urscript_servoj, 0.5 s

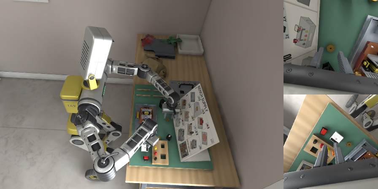R joints 116 61 -112 118 -79 85 5, 383 -254 964, 0 0 -100, -76 65 0, 19. L joints 84 3 -88 55 84 -89 -38, 537 2 881, -1 0 -100, -100 0 1, 40. Torso joints 374. Base. Camera 310 -742 1988, 2 64 -76, 100 3 5
servoj([2.0300, 1.0693, -1.9532, 2.0578, -1.3702, 1.4918, 0.0824]) # right
rq_move(212) # right
servoj([1.4719, 0.0496, -1.5272, 0.9652, 1.4711, -1.5530, -0.6605]) # left
rq_move(162) # left
set_torso([0.374])
set_base([0.000, 0.000, 0.0000])

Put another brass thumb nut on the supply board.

servoj([1.4488, 0.0473, -1.5338, 0.9584, 1.4520, -1.5277, -0.6614]) # left
set_base([0.000, 0.000, 0.0001])
